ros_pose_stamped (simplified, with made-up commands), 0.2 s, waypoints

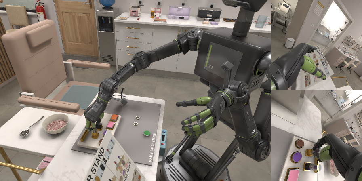R 672 -211 95, 12 -12 -98, 90 43 6, 7, tips 13 35 123, 23 51 124, 6 62 126, -10 43 56, -22 41 51. L 507 151 379, 79 -54 -29, -60 -78 -17, 96, tips 15 12 123, 21 -106 124, 4 -106 125, -13 -107 122, -28 -104 102. Base. Camera 860 415 738, -47 -69 -56, -84 55 2
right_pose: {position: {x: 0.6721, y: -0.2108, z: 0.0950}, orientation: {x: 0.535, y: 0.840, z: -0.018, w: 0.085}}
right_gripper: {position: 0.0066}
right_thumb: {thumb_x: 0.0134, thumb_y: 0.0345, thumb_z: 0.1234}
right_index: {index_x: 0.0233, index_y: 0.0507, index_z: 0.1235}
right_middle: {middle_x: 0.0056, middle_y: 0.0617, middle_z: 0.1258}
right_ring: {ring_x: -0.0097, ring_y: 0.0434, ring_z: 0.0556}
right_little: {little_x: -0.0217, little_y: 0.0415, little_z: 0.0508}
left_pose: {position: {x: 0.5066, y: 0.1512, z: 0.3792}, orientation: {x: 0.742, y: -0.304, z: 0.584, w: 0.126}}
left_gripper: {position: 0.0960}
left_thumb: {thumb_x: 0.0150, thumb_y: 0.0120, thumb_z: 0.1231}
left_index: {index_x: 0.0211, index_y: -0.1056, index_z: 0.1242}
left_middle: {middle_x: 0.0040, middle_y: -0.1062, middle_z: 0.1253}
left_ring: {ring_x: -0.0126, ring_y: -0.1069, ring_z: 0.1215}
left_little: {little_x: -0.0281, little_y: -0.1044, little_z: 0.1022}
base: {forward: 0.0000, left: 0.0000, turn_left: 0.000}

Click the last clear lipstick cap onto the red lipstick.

right_pose: {position: {x: 0.6723, y: -0.2103, z: 0.0987}, orientation: {x: 0.535, y: 0.840, z: -0.017, w: 0.085}}
right_gripper: {position: 0.0000}
right_thumb: {thumb_x: 0.0172, thumb_y: 0.0561, thumb_z: 0.1152}
right_index: {index_x: 0.0217, index_y: 0.0449, index_z: 0.1209}
right_middle: {middle_x: 0.0053, middle_y: 0.0474, middle_z: 0.1196}
right_ring: {ring_x: -0.0099, ring_y: 0.0430, ring_z: 0.0556}
right_little: {little_x: -0.0210, little_y: 0.0408, little_z: 0.0515}
left_pose: {position: {x: 0.5061, y: 0.1512, z: 0.3792}, orientation: {x: 0.742, y: -0.304, z: 0.584, w: 0.126}}
base: {forward: 0.0000, left: 0.0002, turn_left: 0.000}
